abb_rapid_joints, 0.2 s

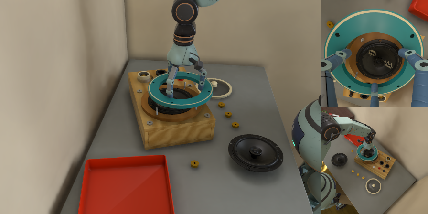R joints -10 26 101 -1 49 -4, 495 82 174, 1 0 -100, 97 24 1, 112, tips 0 -63 146, 56 33 147, -55 32 147. Torso joints 318. Base. Camera 318 918 688, 23 -78 -58, -96 -28 1
MoveAbsJ [-9.6,25.7,100.6,-1.2,49.1,-3.5], vmax, fine, tool0;
g_MoveTo 111.7;
Set_thumb [0.0,-63.1,146.4];
Set_index [55.7,32.8,147.3];
Set_middle [-54.9,32.4,147.3];
Set_torso [317.8];
Set_base [0.0,0.0,0.0];

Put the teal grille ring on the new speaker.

MoveAbsJ [-12.6,20.6,108.3,-1.5,46.7,-0.3], vmax, fine, tool0;
g_MoveTo 142.1;
Set_thumb [0.0,-90.2,138.6];
Set_index [95.7,51.8,127.3];
Set_middle [-94.9,54.4,126.5];
Set_base [0.0,-0.1,0.0];
